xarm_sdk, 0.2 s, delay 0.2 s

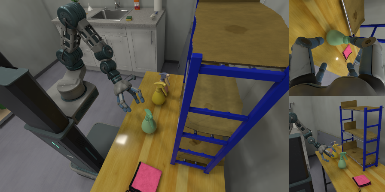R 78 -384 153, -38 -62 -68, -88 2 48, 108, tips 0 -63 157, 64 0 158, 0 64 158, -64 0 158. Camera -381 -637 771, 64 25 -73, 29 -95 -7
arm.set_servo_cartesian([78.1, -383.6, 153.4, 144.8, -33.7, -69.8])
arm.set_gripper_position(573)
arm.move_thumb(0.0, -63.5, 157.4)
arm.move_index(63.6, 0.0, 157.5)
arm.move_middle(0.0, 63.6, 157.5)
arm.move_ring(-63.6, 0.0, 157.5)

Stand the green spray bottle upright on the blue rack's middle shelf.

arm.set_servo_cartesian([78.6, -390.6, 118.8, 145.3, -29.8, -64.0])
arm.set_gripper_position(574)
arm.move_thumb(0.0, -63.2, 157.4)
arm.move_index(63.9, 0.0, 157.5)
arm.move_middle(0.0, 63.9, 157.5)
arm.move_ring(-63.9, 0.0, 157.5)
